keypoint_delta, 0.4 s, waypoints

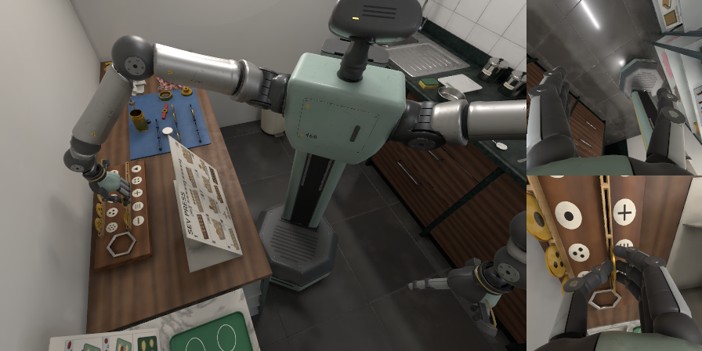R -486 820 510, 13 99 4, 93 -14 34, 0, tips 0 -9 145, 23 7 147, 0 7 146, -23 6 147. L 479 670 151, 0 100 0, -95 0 32, 126, tips 0 76 145, 23 -74 147, 0 -74 147, -23 -74 147. Base. Camera 1706, 3 79 61, 100 -4 0

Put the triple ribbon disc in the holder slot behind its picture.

R502519499494500498502499502t500510495i500494498m500496498r500494497 L500500500499500500499500500 B500500500
